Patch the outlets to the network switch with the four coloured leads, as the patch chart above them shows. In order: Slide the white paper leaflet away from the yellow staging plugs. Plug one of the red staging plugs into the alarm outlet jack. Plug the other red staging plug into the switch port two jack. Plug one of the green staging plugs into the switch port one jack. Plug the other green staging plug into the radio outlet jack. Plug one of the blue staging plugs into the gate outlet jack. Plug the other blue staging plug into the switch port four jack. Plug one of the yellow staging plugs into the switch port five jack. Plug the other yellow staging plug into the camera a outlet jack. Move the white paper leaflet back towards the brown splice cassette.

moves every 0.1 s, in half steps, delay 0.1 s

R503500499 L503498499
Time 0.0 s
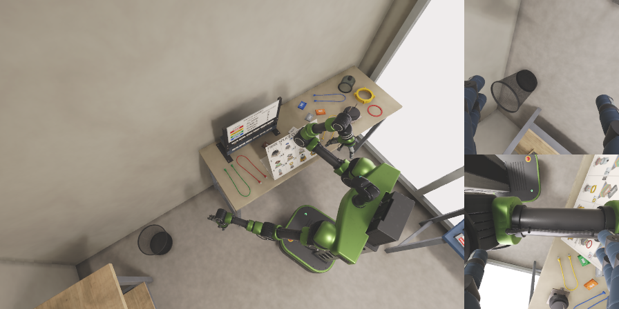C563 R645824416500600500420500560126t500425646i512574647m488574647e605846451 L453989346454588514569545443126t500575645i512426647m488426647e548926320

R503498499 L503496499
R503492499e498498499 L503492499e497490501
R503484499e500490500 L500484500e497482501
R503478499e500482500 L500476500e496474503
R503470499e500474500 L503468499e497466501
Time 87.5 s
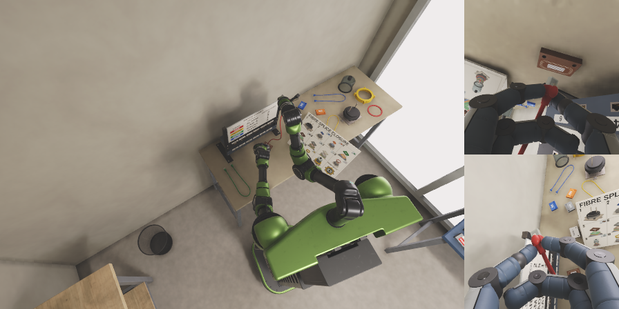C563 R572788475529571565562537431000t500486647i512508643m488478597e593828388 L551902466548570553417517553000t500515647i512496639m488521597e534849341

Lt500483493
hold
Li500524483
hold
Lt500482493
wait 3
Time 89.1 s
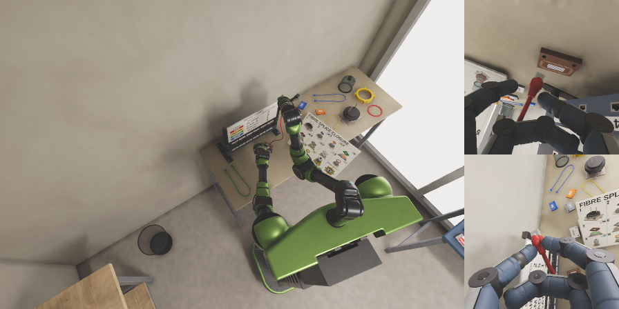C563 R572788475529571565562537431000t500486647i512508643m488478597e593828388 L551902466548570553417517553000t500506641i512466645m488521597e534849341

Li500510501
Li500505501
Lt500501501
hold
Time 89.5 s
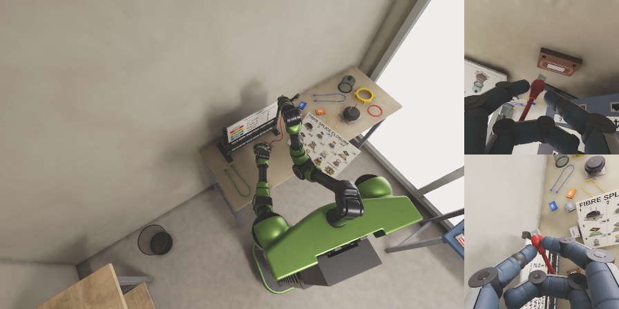C563 R572788475529571565562537431000t500486647i512508643m488478597e593828388 L551902466548570553417517553000t500512645i512478646m488521597e534849341

Li500501500
hold
L495496493
L489494486
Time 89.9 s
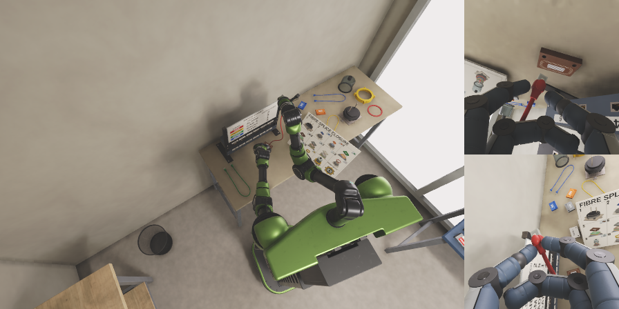C563 R572788475529571565562537431000t500486647i512508643m488478597e593828388 L551902466548570553417517553000t500512646i512479646m488521597e534849341

L478478476
L472462466
L471450464
L474452465
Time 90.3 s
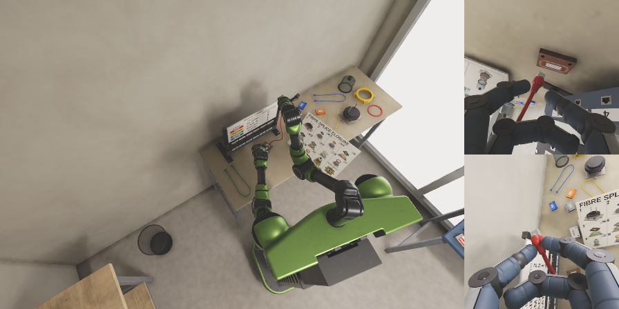C563 R573788475529571564562537431000t500486647i512508643m488478597e593828388 L547898462548570553417517553000t500512646i512479646m488521597e533851337

L484466477
hold
hold
hold
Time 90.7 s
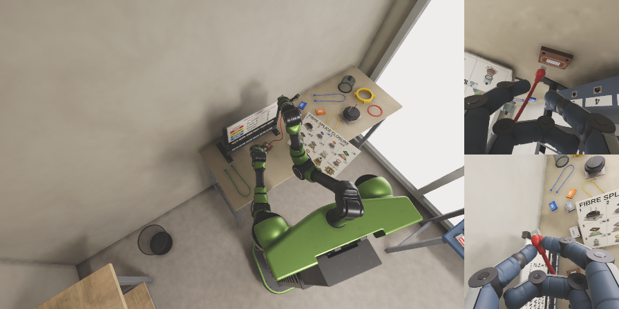C563 R572787475529571565562537431000t500486647i512508643m488478597e593828388 L544893459548570553417517553000t500512646i512479646m488521597e531854333

hold
L501498498
L503500499
L504502500
L506502501
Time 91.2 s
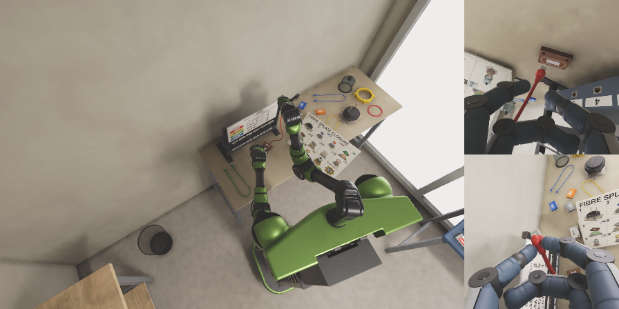C563 R572788475529571565562537431000t500486647i512508643m488478597e593828388 L544893459548570553417517553000t500512646i512479646m488521597e531853333

L506502501
hold
L503500499
L501500498501500498500
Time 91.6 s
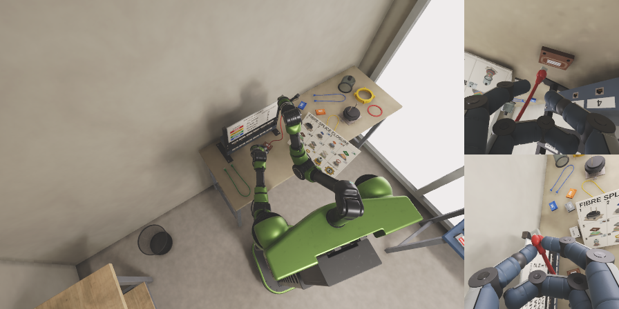C563 R572788475529571565562537431000t500486647i512508643m488478597e593828388 L545894460548570553417517553000t500512646i512479646m488521597e532853334

hold
hold
hold
L504504502
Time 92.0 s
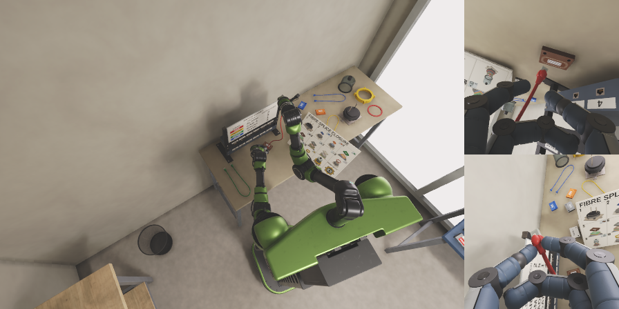C563 R572788475529571565562537431000t500486647i512508643m488478597e593828388 L545894460549569553417518553000t500512646i512479646m488521597e532853334

L508510506
L514522513
L515530519
L519532520
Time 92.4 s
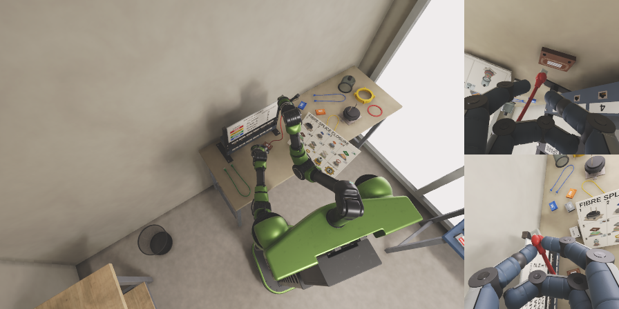C563 R572788475529571565562537431000t500486647i512508643m488478597e593828388 L546897461549569553417518553000t500512646i512479646m488521597e532853335

L518528518
L517518515
L516512512
L514506509
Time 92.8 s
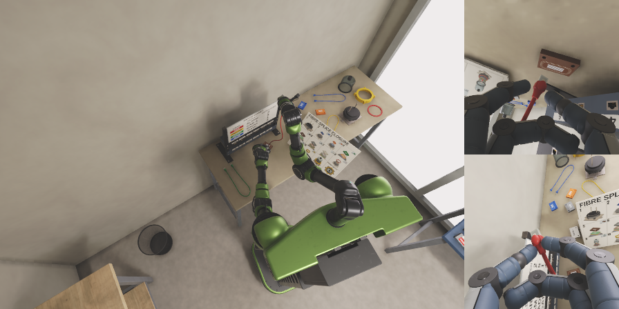C563 R572788475529571565562537431000t500486647i512508643m488478597e593828388 L550902465549569553417518553000t500512646i512479646m488521597e533850339

L508502506
hold
L503498499
hold
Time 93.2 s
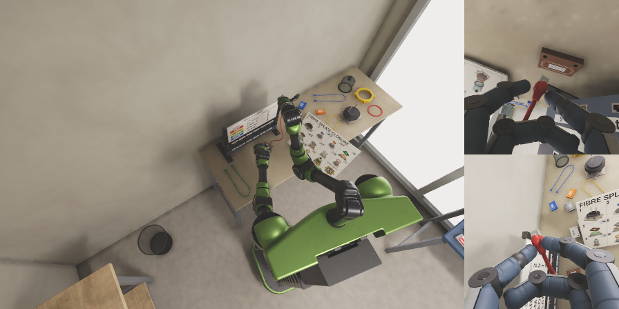C563 R573788475529571565562537431000t500486647i512508643m488478597e593828388 L551903466549569553417518553000t500512646i512479646m488521597e534849341

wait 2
Li500519497
Li500526488
Li500526488
Li500525485
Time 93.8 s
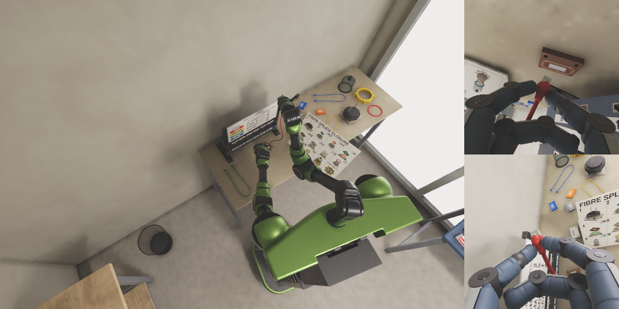C563 R573788475529571565562537431000t500486647i512508643m488478597e593828388 L551902466549569553417518553000t500512646i512486646m488521597e534849341

Lt500493497i500524484
Lt500487495i500523484
Lt500480492i500523483
Lt500474488
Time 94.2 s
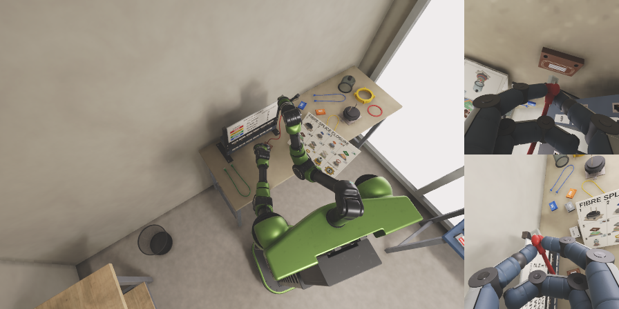C563 R572788475529571565562537431000t500486647i512508643m488478597e593828388 L551902466549569553417518553000t500520647i512498640m488521597e534849341

Lt500469485
hold
hold
Lt500486496
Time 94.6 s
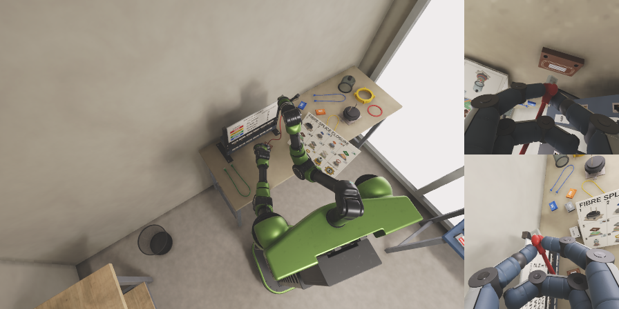C563 R572788475529571565562537431000t500486647i512508643m488478597e593828388 L551902466549569553417518553000t500516646i512495640m488521597e534849341

Lt500481494
hold
Lt500479493i500524484
Lt500480493
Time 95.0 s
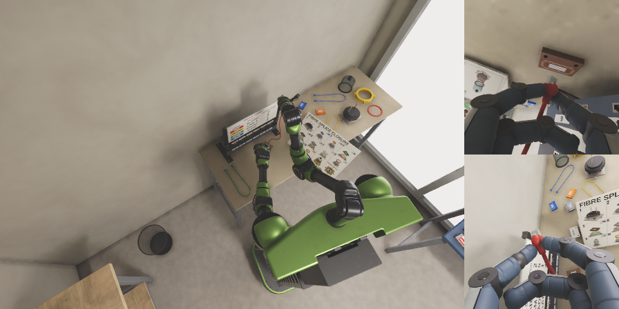C563 R572788475529571565562537431000t500486647i512508643m488478597e593828388 L551902466549569553417518553000t500517647i512496640m488521597e534849341

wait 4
R496500498498498499500 L497498496503502504500
R493502501499494497500 L495496496506504505500
R486508502498490495500 L492494494511506510500
R478512505497484492500 L488492492516508517500
